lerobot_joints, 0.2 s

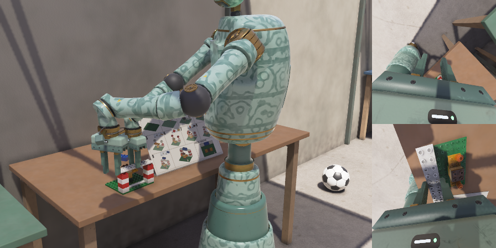R joints 53 -10 -76 49 76 -94 44, 440 66 107, -1 1 -100, 67 -74 -1, 31. L joints 54 49 -62 81 98 -101 -55, 485 355 201, 0 0 -100, 92 -40 0, 34. Torso joints 458. Base. Camera 290 1527 692, -4 -96 -28, -100 4 -1
{"right_j1.pos": 52.8, "right_j2.pos": -9.8, "right_j3.pos": -75.6, "right_j4.pos": 48.5, "right_j5.pos": 75.8, "right_j6.pos": -93.6, "right_j7.pos": 43.6, "right_grip.pos": 28, "left_j1.pos": 54.4, "left_j2.pos": 49.4, "left_j3.pos": -62.1, "left_j4.pos": 81.4, "left_j5.pos": 98.1, "left_j6.pos": -101.2, "left_j7.pos": -55.1, "left_grip.pos": 31, "t1.pos": 458.2, "forward.pos": 0.0, "left.pos": 0.0, "turn_left.pos": 0.0}

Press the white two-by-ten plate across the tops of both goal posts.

{"right_j1.pos": 52.8, "right_j2.pos": -9.9, "right_j3.pos": -75.6, "right_j4.pos": 48.2, "right_j5.pos": 75.8, "right_j6.pos": -93.4, "right_j7.pos": 43.4, "right_grip.pos": 19, "left_j1.pos": 54.4, "left_j2.pos": 49.4, "left_j3.pos": -62.1, "left_j4.pos": 81.4, "left_j5.pos": 98.1, "left_j6.pos": -101.2, "left_j7.pos": -55.1, "left_grip.pos": 31, "t1.pos": 458.2, "forward.pos": 0.0, "left.pos": 0.1, "turn_left.pos": 0.0}
